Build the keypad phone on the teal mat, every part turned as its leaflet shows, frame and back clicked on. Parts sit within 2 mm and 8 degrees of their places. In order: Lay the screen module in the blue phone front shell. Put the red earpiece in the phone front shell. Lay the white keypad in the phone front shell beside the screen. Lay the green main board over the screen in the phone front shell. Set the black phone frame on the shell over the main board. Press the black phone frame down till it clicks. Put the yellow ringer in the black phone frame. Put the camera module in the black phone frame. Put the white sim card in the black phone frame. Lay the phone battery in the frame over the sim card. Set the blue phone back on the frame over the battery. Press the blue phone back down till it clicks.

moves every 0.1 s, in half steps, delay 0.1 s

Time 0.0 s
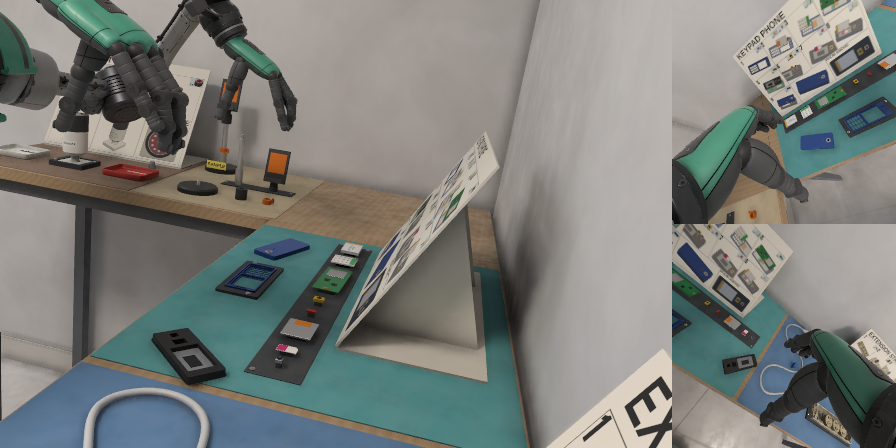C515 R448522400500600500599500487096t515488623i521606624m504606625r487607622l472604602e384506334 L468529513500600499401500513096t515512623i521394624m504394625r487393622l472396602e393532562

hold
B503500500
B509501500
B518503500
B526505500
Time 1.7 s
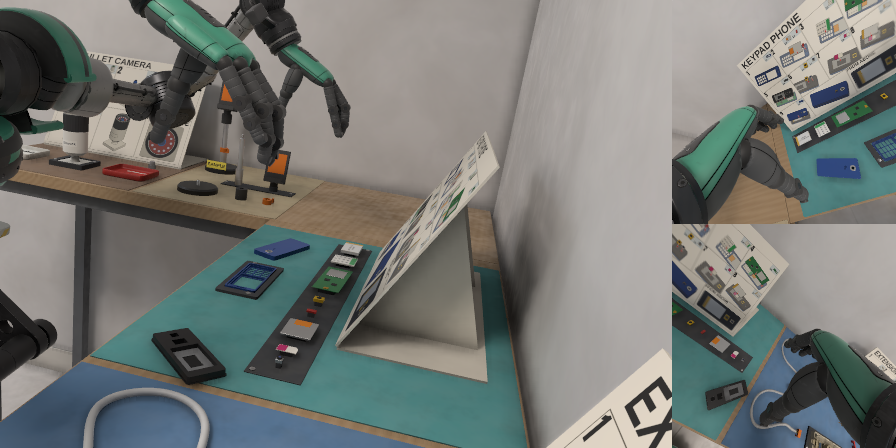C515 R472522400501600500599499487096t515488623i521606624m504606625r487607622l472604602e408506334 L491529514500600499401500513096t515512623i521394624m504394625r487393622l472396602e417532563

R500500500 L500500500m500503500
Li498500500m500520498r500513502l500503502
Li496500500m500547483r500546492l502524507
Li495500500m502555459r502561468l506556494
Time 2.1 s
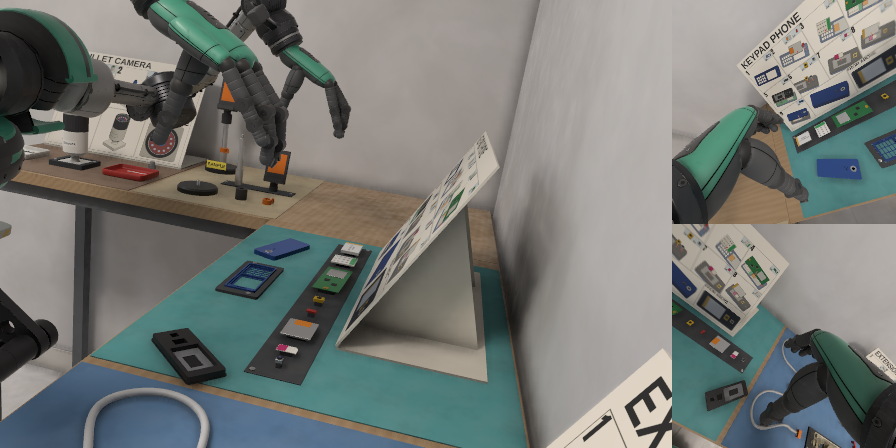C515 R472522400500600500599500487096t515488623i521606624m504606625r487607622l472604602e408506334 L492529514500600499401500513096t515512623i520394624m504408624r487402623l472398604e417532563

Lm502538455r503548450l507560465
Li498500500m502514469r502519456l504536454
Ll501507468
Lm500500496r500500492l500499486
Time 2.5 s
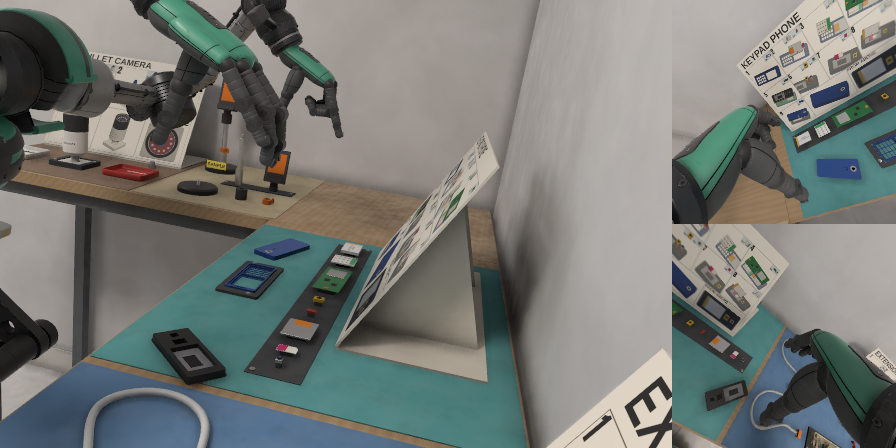C515 R472522400500600500599500487096t515488623i521606624m504606625r487607622l472604602e408506334 L492529514500600499401500513071t515512623i516395624m506456577r490460571l478462568e417532563

R500498500 Lt500499500i500501500r500500497
R498488489 L501506485t500494502i500507502l501500497
R497476473 L503516467t500489501i500512501
R496460452 L508530441500502500500t500486500i500515497
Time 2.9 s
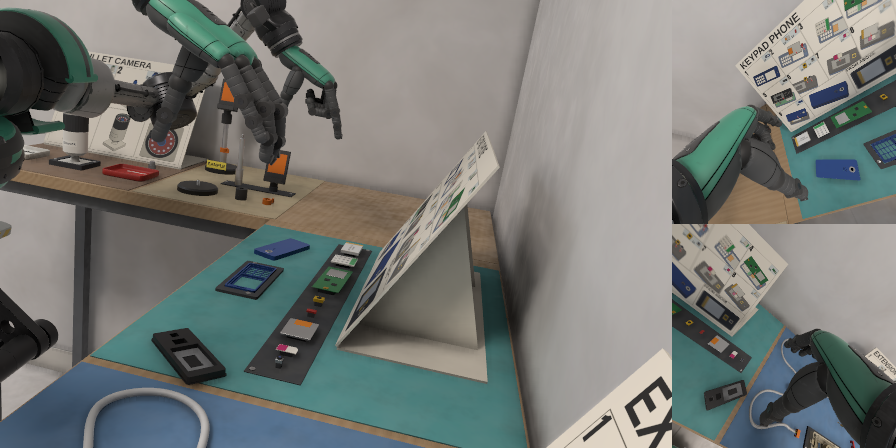C515 R472520399501600500599499487096t515488623i521606624m504606625r487607622l472604602e408506334 L492530512499600499401500513066t515509624i515399625m506456575r490460566l479461560e417532563

R494448439 L512540419t500489498i500511494
R494450440 L513548405500502500500t500491493i500511487
R495464456 L513552398501504498500t500489486i500511486
R496478475 L513554397t501490485i500504492
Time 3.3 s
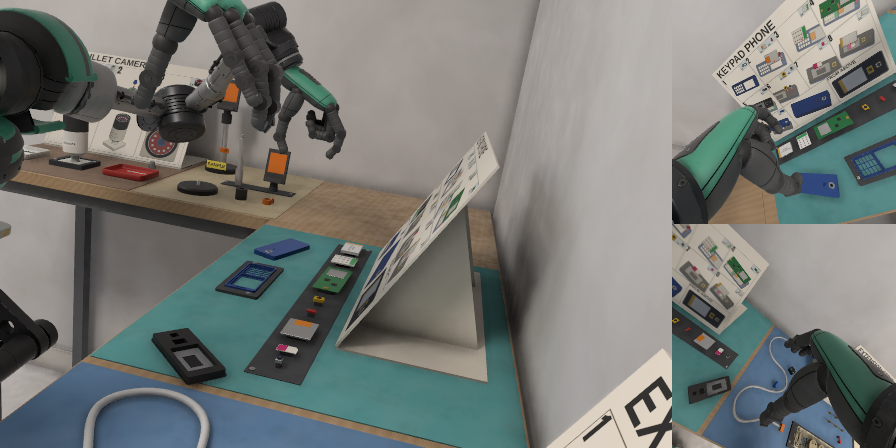C515 R471512389501600500599499487096t515488623i521606624m504606625r487607622l472604602e403505331 L494538498499600499401499514043t515494622i515416618m506456575r490460566l479461560e425537556

L513556397500502500500t500496491i501503495
L513556397500502500500t499499498i500499499
L513558397t500493500i501507498m500500498r500500498l500500499
L513558397498504499500t500498498i500501499m501500500r501500500l500501500
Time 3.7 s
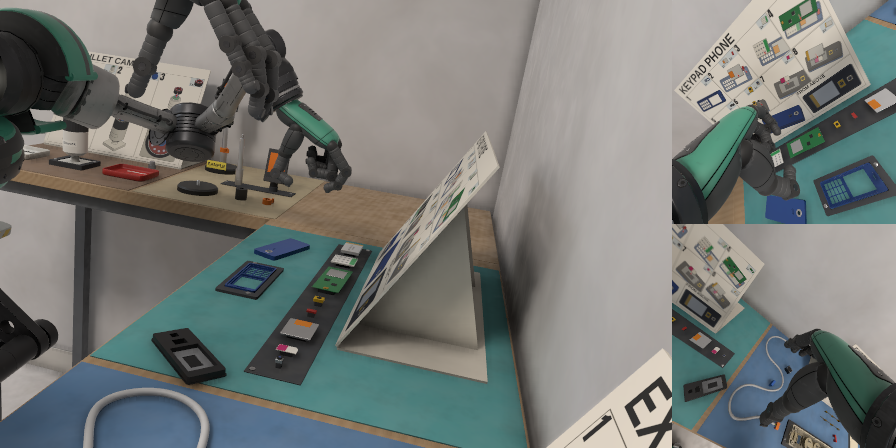C515 R470509385500600500599500487096t515488623i521606624m504606625r487607622l472604602e401505330 L496551473499600500401499516031t516485609i516422608m506456574r490460566l479461560e434544544

L513560398i500499500r500500501l500501500e531522437
L513560398i500497500m500500501r500500501l500500501e527520435
L512560400501502498500i500499500l500499500
L512562400501504498500
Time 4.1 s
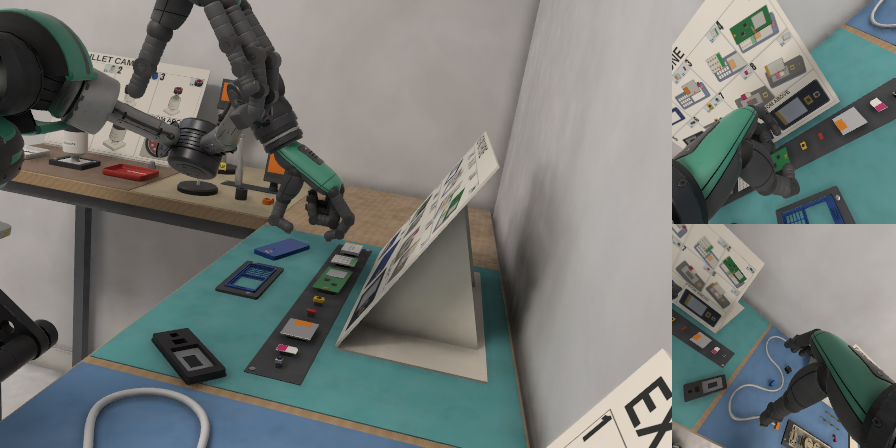C515 R470509386500600500599500487096t515488623i521606624m504606625r487607622l472604602e401505330 L499564452499600500402499518029t516483607i516423608m506456574r490460566l478461560e441549530

L513566403
L511564415498502499500
L509558433
L506544458
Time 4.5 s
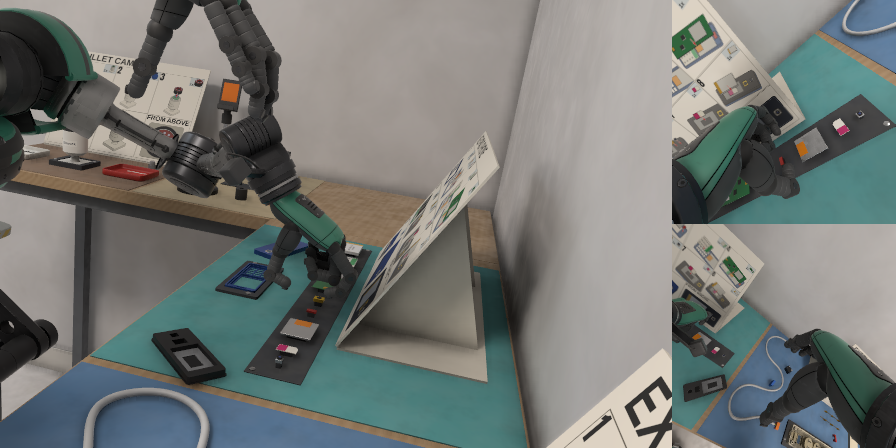C515 R470509385500600500599500487096t515488623i521606624m504606625r487607622l472604602e401505330 L500577433499600500402499520029t516484607i516423608m506456574r490460566l478461560e444553514

L504530478
L501518492
hold
hold
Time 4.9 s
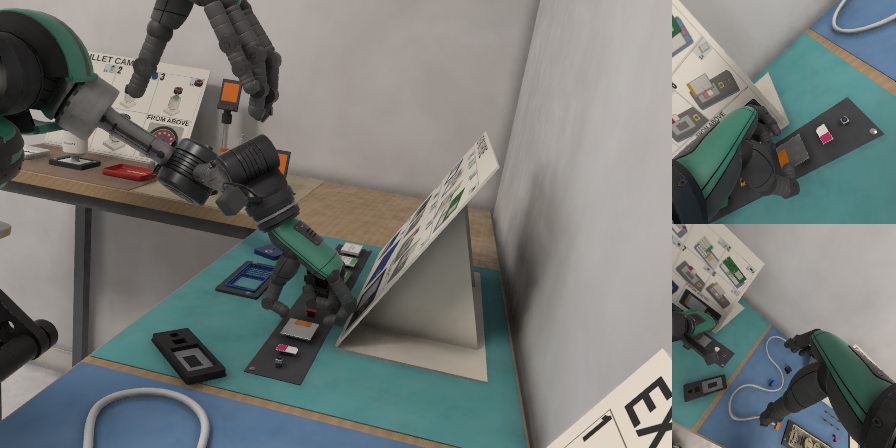C515 R470509386500600500599500487096t515488623i521606624m504606625r487607622l472604602e401505330 L501583428499600500402499520029t516484607i516423608m506456574r490460566l478461560e444556509

hold
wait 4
L496506499500502500500
L492512497
L494514500501502498500
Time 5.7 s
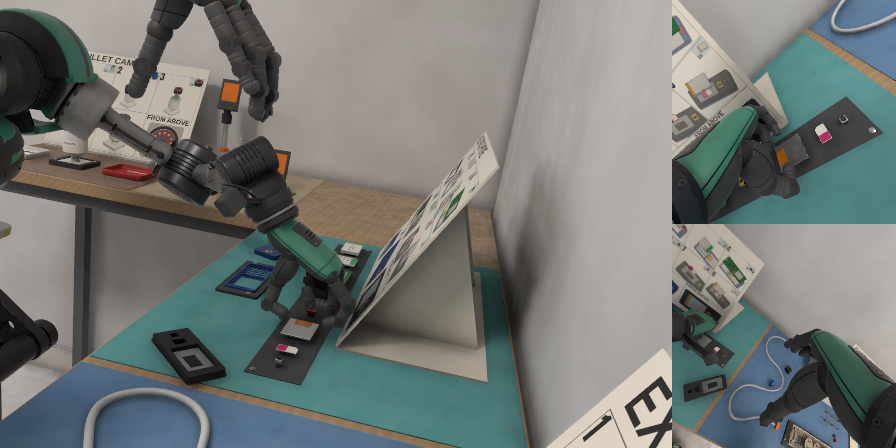C515 R470509385500600500599500487096t515488623i521606624m504606625r487607622l472604602e401505330 L501584428499600500402499520029t516484607i516423608m506456574r490460566l478461560e443556510

L497510501t500498500i500503500
Lt501495500i501505500
L500502500i501505500
Lt501496500i501505500
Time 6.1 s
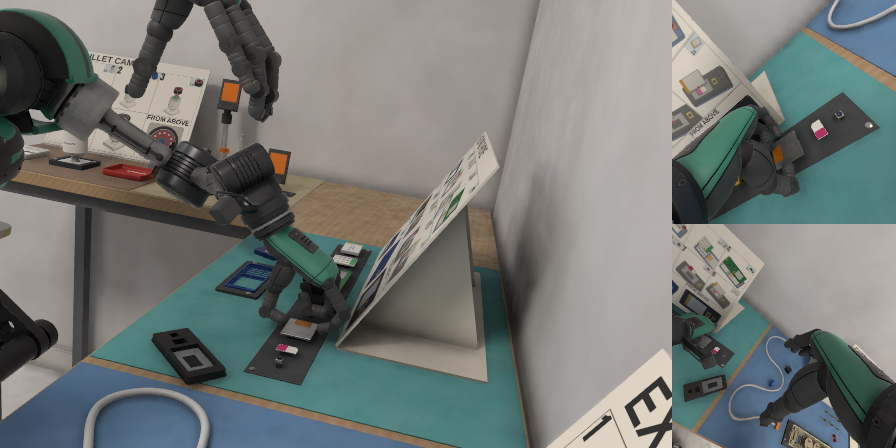C515 R470509385500600500599500487096t515488623i521606624m504606625r487607622l472604602e401505330 L500586428500600500402500521024t516480607i517427608m506456574r490460566l478461560e443557510

Li500504500
Lt500501500i499500500
Lt499500499i500502499m500500499r500500499l501500499
Lt500498498i501504498m500500497r500500497l501500497
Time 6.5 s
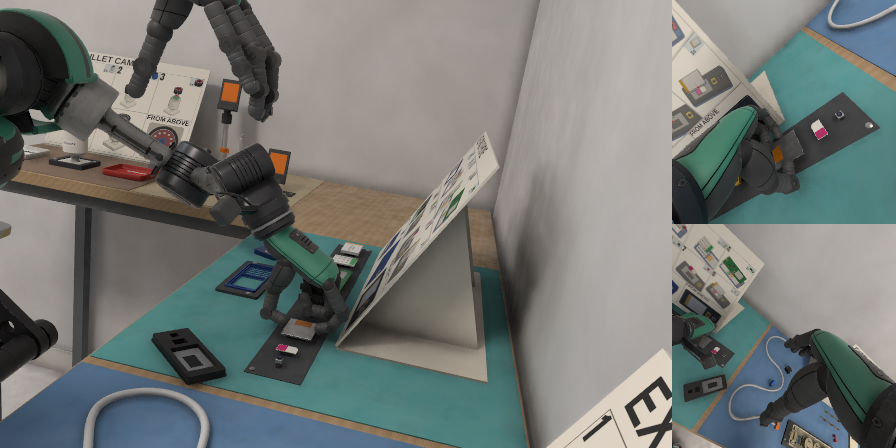C515 R470509385500600500599500487096t515488623i521606624m504606625r487607622l472604602e401505330 L500586428500600500402500521022t517479607i517429608m506456574r490460566l478461560e443557510

L500498500t500496499i501505499
L497492501m500500497r500500497l500500497
L495482507m500500497r500500497
L484472526m500500497r500500497l500500498e501490528
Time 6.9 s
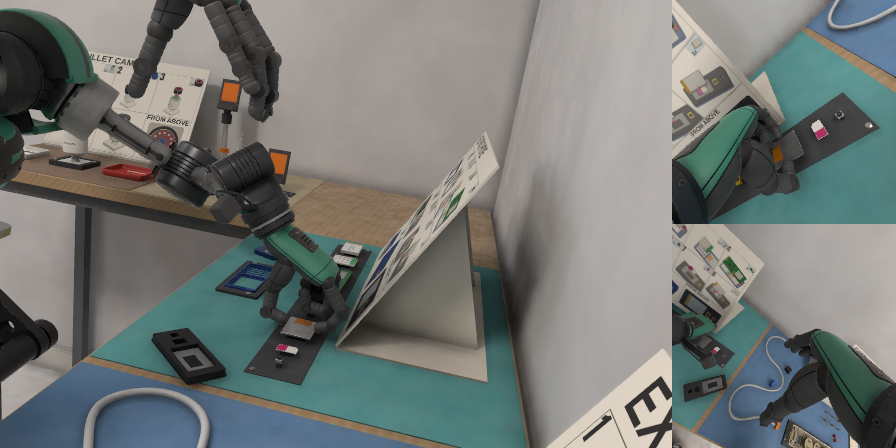C515 R470509385500600500599500487096t515488623i521606624m504606625r487607622l472604602e401505330 L500585428500600500402500521022t517479607i517429608m506456571r490460562l479461556e443557510

L470466549m500500497r500500497l501499498e493490550
L451468578e478496579
L439474601499500502500m500500497r500499498l500499498
L429490615
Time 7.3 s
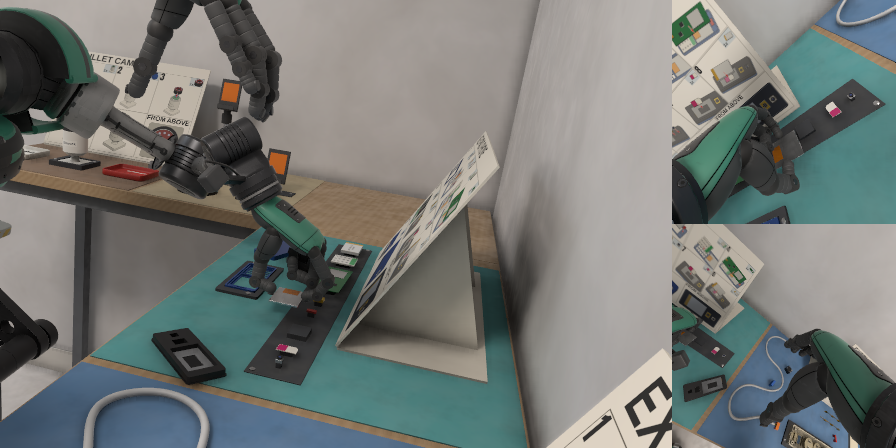C515 R470509385500600500599500487096t515488623i521606624m504606625r487607622l472604602e401504330 L495579437501600500402501521022t517479607i517429608m506456568r490460560l479460554e441555520

L432502614
L440518598m500499499r499499499
L452526576
L469528546
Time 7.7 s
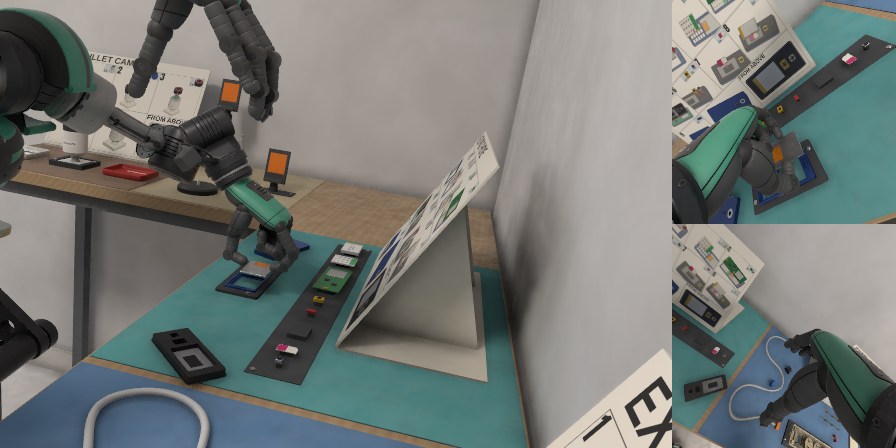C515 R470509386500600500599500487096t515488623i521606624m504606625r487607622l472604602e401505330 L481580462501600499402501521022t517479607i517429608m506456565r490459558l479459553e429555543

L486524522
L495516507
hold
hold
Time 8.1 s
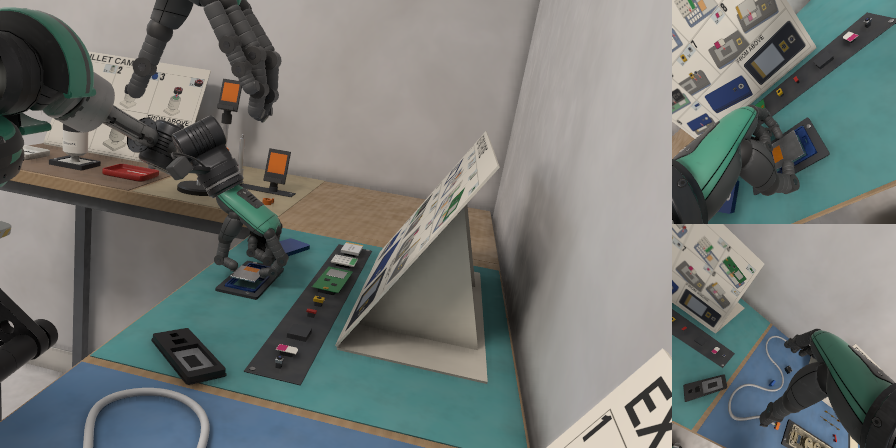C515 R470509385500600500599500487096t515488623i521606624m504606625r487607622l472604602e401505330 L478584467500600499402500521022t517479607i517429608m506455565r490459558l478459553e422554550

hold
L501504503
L503508503
L502510501500498500500
L500508500t500498499i500504498r500499499
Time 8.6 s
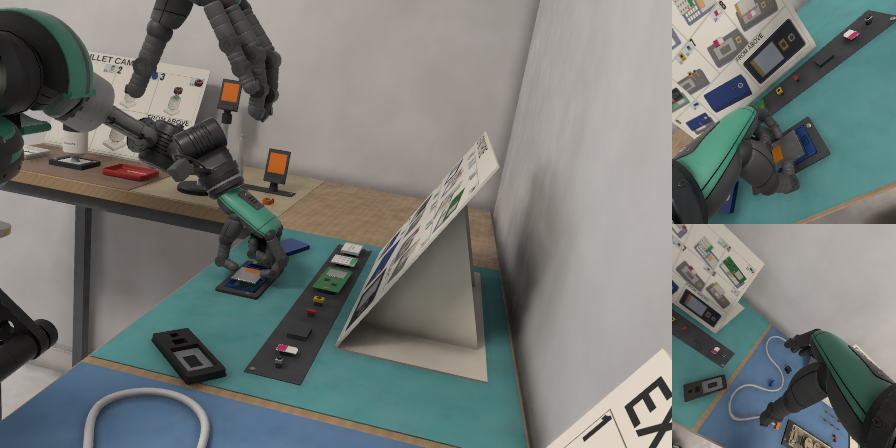C515 R470509385500600500599500487096t515488623i521606624m504606625r487607622l472604602e401505330 L478585467500600500402500521022t517479607i517429608m506455565r490459558l478459553e422554550

Lt500499500i500501500r500499500
Lt500501500i500499500r500501500
Li500498500r500501500
Lt500503500i500497500
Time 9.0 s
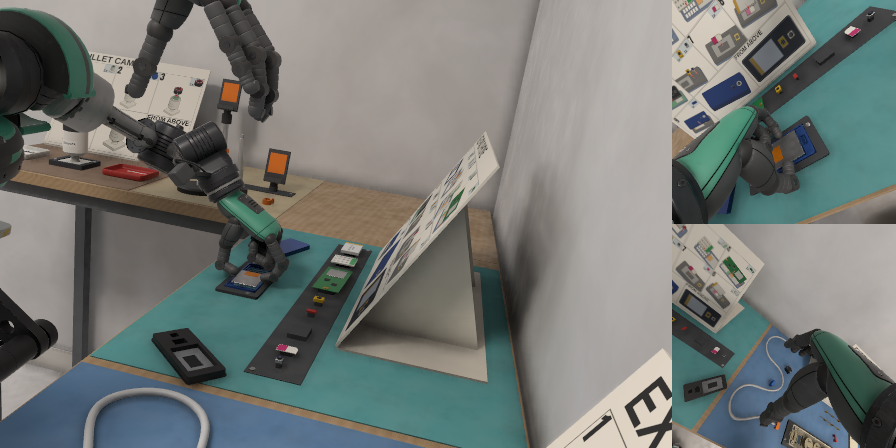C515 R470509385500600500599500487096t515488623i521606624m504606625r487607622l472604602e401505330 L478586467500600500402500520022t517479607i517429608m506455565r490458558l478459553e422555550

Li500496500m500501504r500500503l500501502
Lt500501500m500500506r500500504l500501504
Lm500500506l500501503
Lt499499499i499500499m500501505r500500502
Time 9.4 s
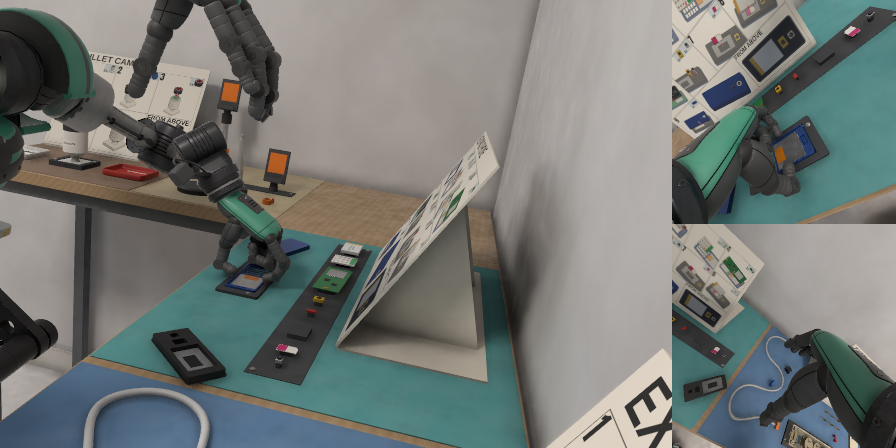C515 R470509385500600500599500487096t515488623i521606624m504606625r487607622l472604602e401505330 L478586467500600500402500520027t517482607i517425608m506456568r490459560l478460555e422555550

L500500500r500500502l501500502
Lm500500502r500500502
Lm500500501r500500502
Lr500500502l500500502
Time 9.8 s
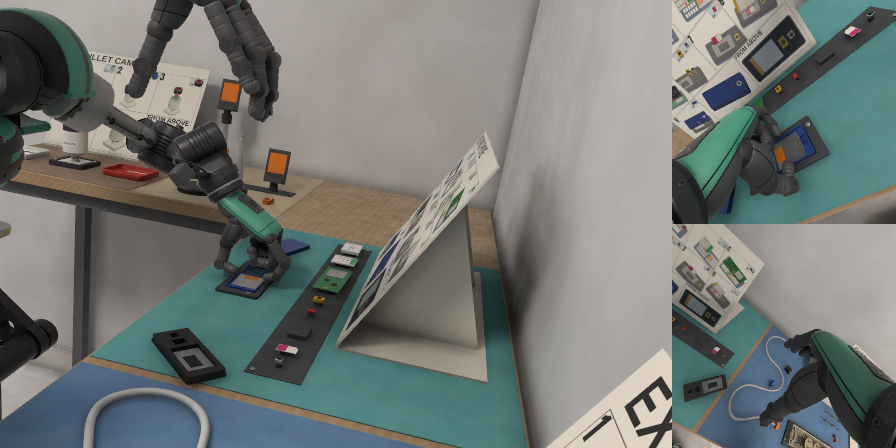C515 R470509385500600500599500487096t515488623i521606624m504606625r487607622l472604602e401505330 L478586467500600500402500520025t516481606i516425607m506457573r490459563l478461557e422555550

L500498500r500500502
L501490498
L506480494t500498500i500503500
L519470483t501492500i501508500
L534464470i500504500e543496462
